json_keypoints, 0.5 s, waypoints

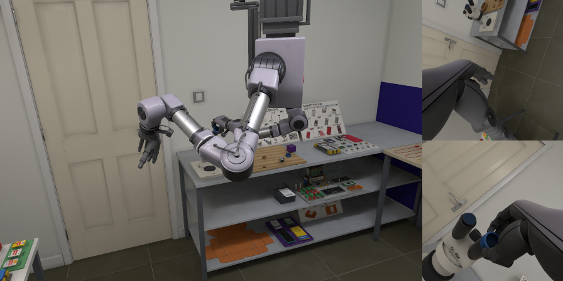R 377 -434 1092, 41 -60 -68, 63 -36 69, 28, tips 15 25 124, 22 67 125, 5 69 125, -12 42 56, -28 40 51. L 451 359 1212, 34 25 -90, -12 97 23, 96, tips 15 12 123, 26 -106 124, 5 -106 125, -16 -106 122, -40 -102 103. Base. Camera -36 1293 1639, 24 -91 -33, -97 -24 -5
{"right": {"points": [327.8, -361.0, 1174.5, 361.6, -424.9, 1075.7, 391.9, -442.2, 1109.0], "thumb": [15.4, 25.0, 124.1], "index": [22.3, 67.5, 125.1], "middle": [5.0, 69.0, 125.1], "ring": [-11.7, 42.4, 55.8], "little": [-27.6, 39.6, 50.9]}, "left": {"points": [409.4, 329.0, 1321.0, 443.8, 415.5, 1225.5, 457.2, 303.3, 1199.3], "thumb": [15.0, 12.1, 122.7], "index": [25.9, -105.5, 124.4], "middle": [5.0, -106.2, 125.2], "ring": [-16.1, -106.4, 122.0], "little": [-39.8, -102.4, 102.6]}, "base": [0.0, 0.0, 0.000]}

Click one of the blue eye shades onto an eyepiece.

{"right": {"points": [332.4, -369.6, 1164.1, 370.8, -436.3, 1070.5, 391.8, -448.3, 1093.7], "thumb": [19.7, 64.6, 106.5], "index": [20.3, 45.6, 117.2], "middle": [5.0, 47.7, 116.7], "ring": [-11.7, 43.4, 55.8], "little": [-27.6, 40.6, 50.9]}, "left": {"points": [409.4, 328.8, 1321.0, 443.9, 415.1, 1225.5, 457.3, 303.2, 1199.4], "thumb": [14.9, 12.2, 122.7], "index": [25.5, -106.2, 124.2], "middle": [5.0, -106.3, 125.1], "ring": [-16.6, -106.4, 122.1], "little": [-39.7, -102.5, 102.5]}, "base": [0.0, -0.1, 0.000]}
